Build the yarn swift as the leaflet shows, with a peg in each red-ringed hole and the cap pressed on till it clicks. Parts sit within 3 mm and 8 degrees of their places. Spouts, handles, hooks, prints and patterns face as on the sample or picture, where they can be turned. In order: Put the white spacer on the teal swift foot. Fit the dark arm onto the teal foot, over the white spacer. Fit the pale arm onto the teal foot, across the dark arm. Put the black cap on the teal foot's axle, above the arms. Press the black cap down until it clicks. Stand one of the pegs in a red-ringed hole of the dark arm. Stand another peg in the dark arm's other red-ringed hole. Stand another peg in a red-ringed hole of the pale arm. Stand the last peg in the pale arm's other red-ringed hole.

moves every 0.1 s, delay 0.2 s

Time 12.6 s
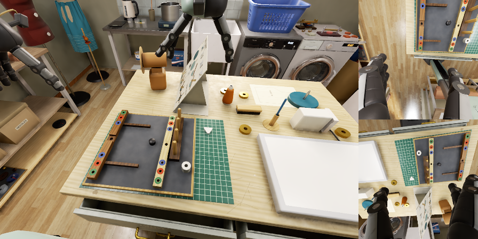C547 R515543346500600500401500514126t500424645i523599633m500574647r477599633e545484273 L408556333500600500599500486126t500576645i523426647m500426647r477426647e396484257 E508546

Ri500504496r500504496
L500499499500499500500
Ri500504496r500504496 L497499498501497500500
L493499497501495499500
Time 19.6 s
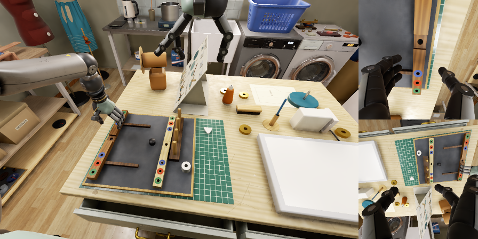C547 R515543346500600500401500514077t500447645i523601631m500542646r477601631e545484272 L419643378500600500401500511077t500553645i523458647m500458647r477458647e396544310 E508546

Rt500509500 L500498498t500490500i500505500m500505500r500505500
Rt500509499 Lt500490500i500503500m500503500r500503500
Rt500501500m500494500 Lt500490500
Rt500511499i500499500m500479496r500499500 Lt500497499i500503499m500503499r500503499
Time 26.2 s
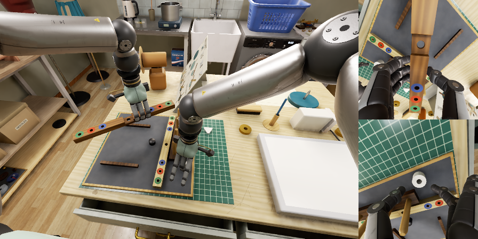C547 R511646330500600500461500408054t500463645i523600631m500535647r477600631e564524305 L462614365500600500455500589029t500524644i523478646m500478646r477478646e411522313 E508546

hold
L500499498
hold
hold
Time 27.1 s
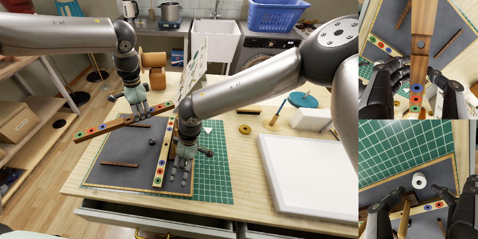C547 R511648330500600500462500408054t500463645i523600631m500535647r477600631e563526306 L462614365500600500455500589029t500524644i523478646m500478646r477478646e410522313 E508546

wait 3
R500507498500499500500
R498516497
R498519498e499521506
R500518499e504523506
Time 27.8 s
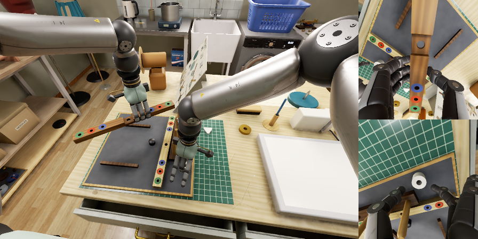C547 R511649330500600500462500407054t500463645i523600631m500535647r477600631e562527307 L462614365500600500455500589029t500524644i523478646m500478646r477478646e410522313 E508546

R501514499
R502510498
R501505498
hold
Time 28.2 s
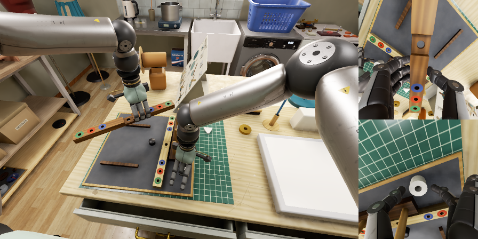C547 R510657330500600500463500407054t500463645i523600631m500535647r477600631e562535309 L462614365500600500455500589029t500524644i523478646m500478646r477478646e411522313 E508546

hold
hold
hold
hold
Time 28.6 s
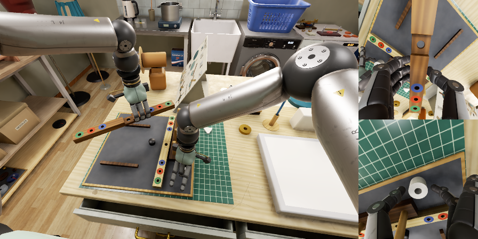C547 R510658330500600500463500407054t500463645i523600631m500535647r477600631e562536309 L462614365500600500455500589029t500524644i523478646m500478646r477478646e411522313 E508546

Rt500504500i500502498m500496500r500502498
R501499498t500505500m500495500 Lt500470487
Rt500505500m500495500
Rt500505500m500494500
Rt500505500m500494500
Rt500505500m500494500
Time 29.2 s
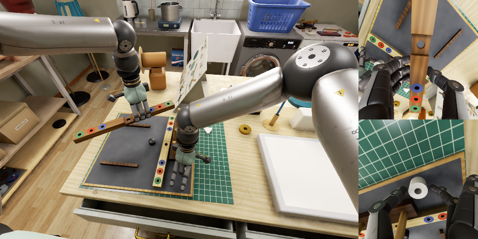C547 R510658330500600500463500407048t500466645i523600632m500532647r477600632e562536309 L462614365500600500455500589029t500524644i523478646m500478646r477478646e411522313 E508546

Rt500505500m500494500
Rt500505500m500494500
Rt500504499m500494498
Rt500510497i500500499m500485494r500500499
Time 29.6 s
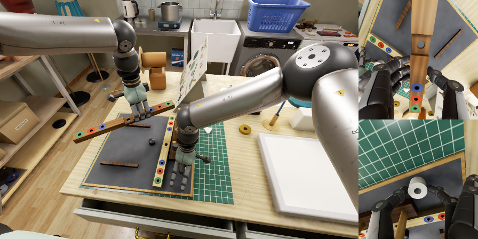C547 R510658330500600500463500407036t500471645i523599632m500525647r477600632e562536309 L462614365500600500455500589029t500524644i523478646m500478646r477478646e411522313 E508546

Rt500515495i500497503m500476491r500497503
Rt500516495i500494504m500476491r500494504
R503493499t500517495i500494504m500475491r500494504
R505482501i500494504r500494504
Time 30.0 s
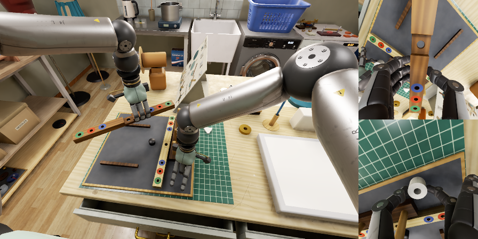C547 R510658330500600500463500407033t500473645i523597634m500523646r477597634e562536309 L462614365500600500455500589029t500524644i523478646m500478646r477478646e411522313 E508546

R511472504i500493504m500476491r500493504
R519467507i500493504r500493504
R526464510i500493504r500493504
R531462513500501500500i500493504r500493504
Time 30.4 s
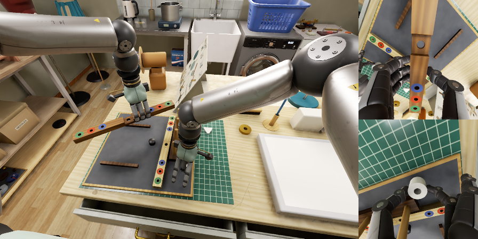C547 R512652331500600500463500407032t500473645i523590639m500523646r477590639e565531308 L462614364500600500455500589029t500524644i523478646m500478646r477478646e411522313 E508546

R532464514i500493503r500493503e523476487
R530467514e519478487
R526471512e516483489
R522476510e514489491
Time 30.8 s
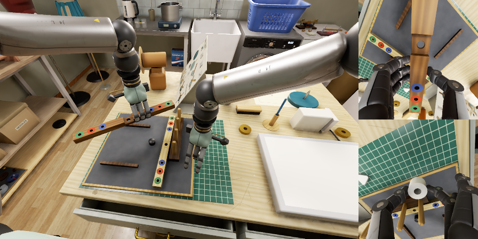C547 R524636337500600500462500408032t500473645i523581644m500523646r477581644e576520303 L462614365500600500455500589029t500524644i523478646m500478646r477478646e410522313 E508546

R515484506e511497495
R508492502
R502498499500501500500
hold
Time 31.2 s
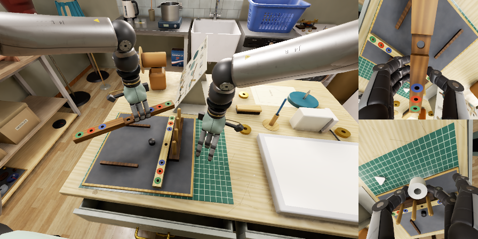C547 R533626342500600500462500408032t500473645i523578644m500523646r477578644e583514298 L462614365500600500455500589029t500524644i523478646m500478646r477478646e410522313 E508546

hold
hold
B499497501
B497493503
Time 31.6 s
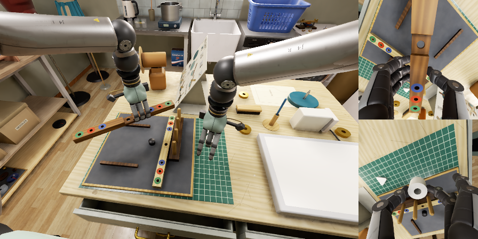C547 R534625342500600500461500408032t500473645i523578644m500523646r477578644e584514298 L462614365500600500455500589029t500524644i523478646m500478646r477478646e410522313 E508546

B495490505
B494487506
B493483508
B491480509
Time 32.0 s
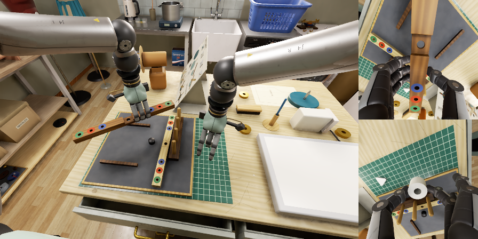C547 R534625341500600500461500408032t500473645i523578644m500523646r477578644e584514297 L462614364500600500455501589029t500524644i523478646m500478646r477478646e411522312 E508546

B490477511
B489474512
Li500518493m500518494r500516495 B487471514
B486468515
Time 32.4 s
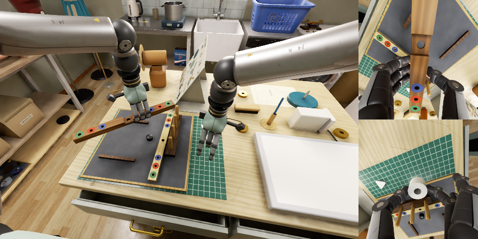C547 R534625341500600500461500408032t500473645i523578644m500523646r477578644e584514298 L462614364500600500455500589029t500524644i523478646m500478646r477478646e411522313 E508546

B485465516
B484462517
B482459519
B481457520
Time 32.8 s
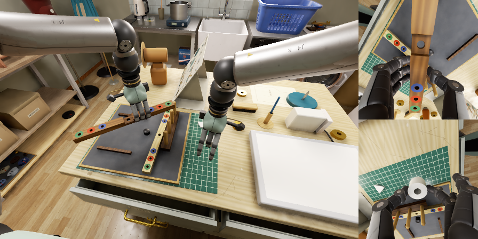C547 R534625341500600500461500408032t500473645i523578644m500523646r477578644e584514298 L462614364500600500455500589029t500524644i523478646m500478646r477478646e411522313 E508546

B480454521
B479451522
B478449524
B477447525
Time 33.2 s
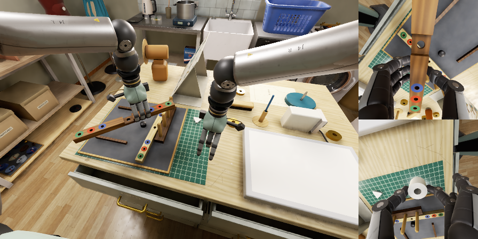C547 R534625341500600500461500408032t500473645i523578644m500523646r477578644e584514298 L462614364500600500455500589029t500524644i523478646m500478646r477478646e411522313 E508546

B477445526
B476443526
L501498499500500501500 B475440527
B474439528
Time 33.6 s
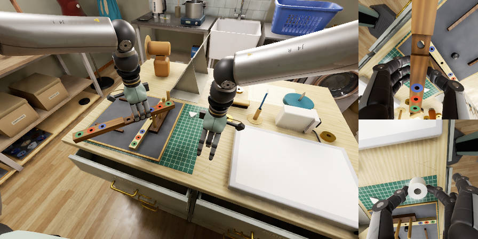C547 R534625342500600500461500408032t500473645i523578644m500523646r477578644e584514298 L462614365500600500455500589029t500524644i523478646m500478646r477478646e411522313 E508546

B474437530
B473436530
B473435530
B472434530
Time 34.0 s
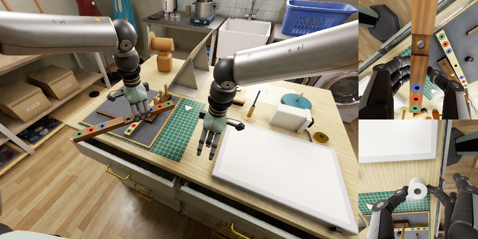C547 R534625342500600500461500408032t500473645i523578644m500523646r477578644e584514298 L462613365500600500455500589029t500524644i523478646m500478646r477478646e411522313 E508546

B472432531
B471432531
L502499498 B471431532
B471430532
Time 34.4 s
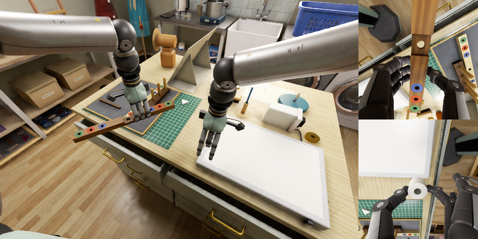C547 R534625342500600500461500408032t500473645i523578644m500523646r477578644e584514298 L462613365500600500455500589029t500524644i523478646m500478646r477478646e411522313 E508546

B471430533
B471431532
B471430532
B471430532
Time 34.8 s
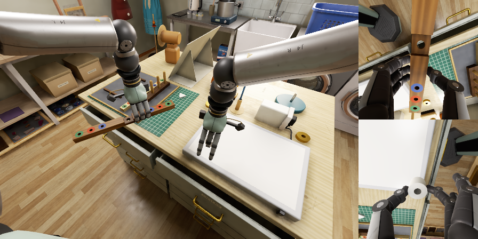C547 R534625342500600500461500408032t500473645i523578644m500523646r477578644e584514299 L462614365500600500455500589029t500524644i523478646m500478646r477478646e411522313 E508546

B471431532
B471432531
B472432531
B472433531
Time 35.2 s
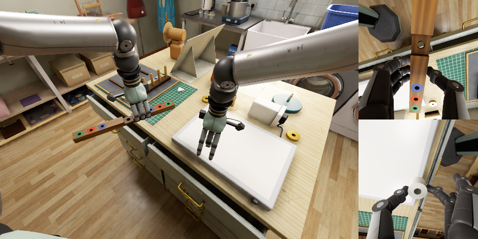C547 R534625342500600500461500408032t500473645i523578644m500523646r477578644e583514298 L462614365500600500455500589029t500524644i523478646m500478646r477478646e411522313 E508546

B472434531
B473435530
B474437529
B474438529
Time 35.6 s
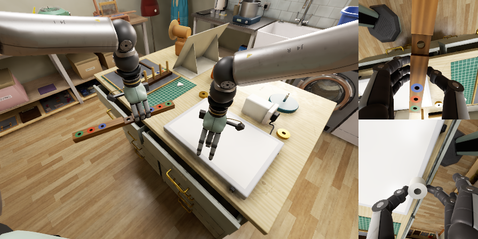C547 R534625342500600500461500408032t500473645i523578644m500523646r477578644e586514297 L462614365500600500455500589029t500524644i523478646m500478646r477478646e413522310 E508546

B474440528
R501499498 B475442527
B476443526
B477445525
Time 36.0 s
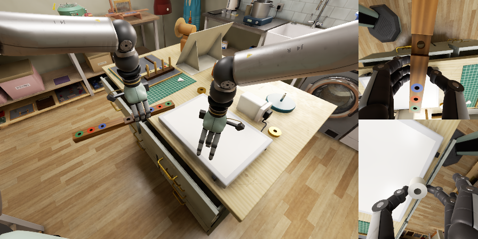C547 R534625342500600500461500408032t500473645i523578644m500523646r477578644e583514299 L462614365500600500455500589029t500524644i523478646m500478646r477478646e410522313 E508546

B478448524
B479450523
B480453522
B480455521
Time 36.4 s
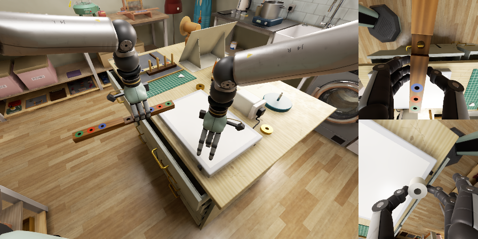C547 R534625342500600500461500408032t500473645i523578644m500523646r477578644e585514298 L462613365500600500455500589029t500524644i523478646m500478646r477478646e412522311 E508546

B481458520
Lt500471488m500518493 B483460518
B485463517
B485466516
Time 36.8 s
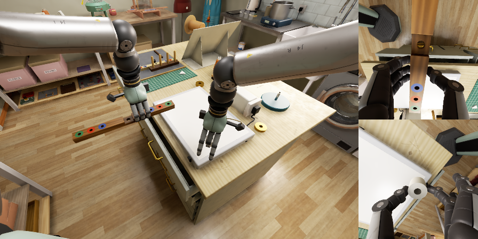C547 R534625342500600500461500408032t500473645i523578644m500523646r477578644e585514298 L462614365500600500455500589029t500524644i523478646m500478646r477478646e412522311 E508546

B486469514
B488472513
B489475512
B490479510
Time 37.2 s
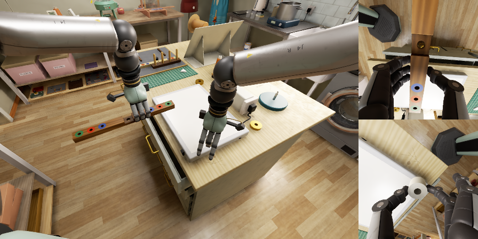C547 R534625342500600500461500408032t500473645i523578644m500523646r477578644e583514298 L462614365500600500455500589029t500525644i523478646m500478646r477478646e410522313 E508546

B492482508
B494485507
B495488506
B496492504
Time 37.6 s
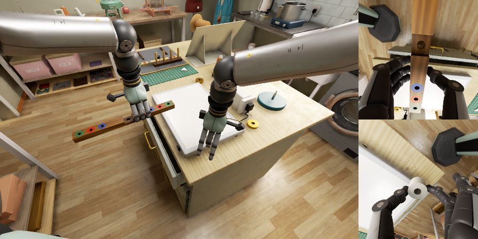C547 R534625342500600500461500408032t500473645i523578644m500523646r477578644e583514299 L462613365500600500455500589029t500525644i523478646m500478646r477478646e410522313 E508546

B498495502
hold
hold
hold
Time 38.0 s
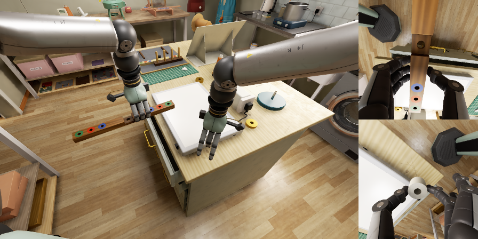C547 R534625342500600500461500408032t500473645i523578644m500523646r477578644e583514298 L462614365500600500455500589029t500525644i523478646m500478646r477478646e410522313 E508546

B501498500
B504494501
B508489501
B512484501
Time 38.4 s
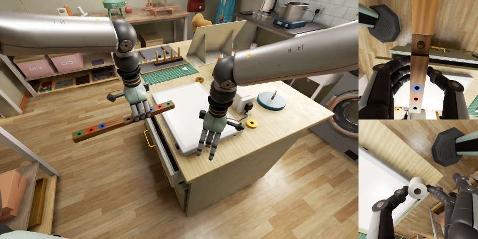C547 R534625342500600500461500408032t500473645i523578644m500523646r477578644e584514298 L462614365500600500455500589029t500525644i523478646m500478646r477478646e411522313 E508546

B515478502
B519473503
B522469503
B525465503
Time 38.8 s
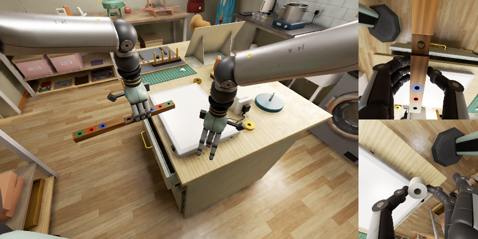C547 R535625342500600500461500408032t500473645i523578644m500523646r477578644e585514299 L463614365500600500455500589029t500525644i523478646m500478646r477478646e412522314 E508546

B528460503
B531456504
B534453504
B536450505
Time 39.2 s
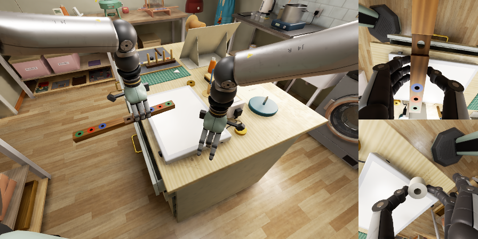C547 R534625342500600500461500408032t500473645i523578644m500523646r477578644e584514299 L463614365500600500455500589029t500525644i523478646m500478646r477478646e412522313 E508546

B538447505
B538445505
B540443505
B541442505
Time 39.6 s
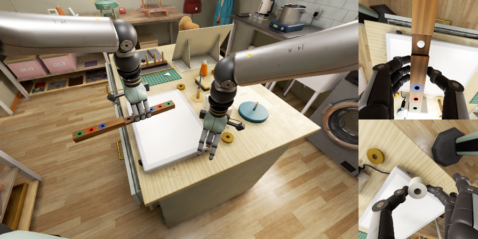C547 R534625342500600500461500408032t500473645i523578644m500523646r477578644e584514298 L462614365500600500455500589029t500525644i523478646m500478646r477478646e411522313 E508546

B542441505
B542441505
B542442506
B541443505
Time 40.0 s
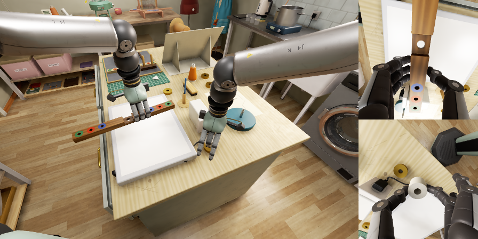C547 R534625342500600500461500408032t500473645i523578644m500523646r477578644e584514299 L462613365500600500455500589029t500525644i523478646m500478646r477478646e411522313 E508546

B540444505
B539445505
B538447505
B535451505
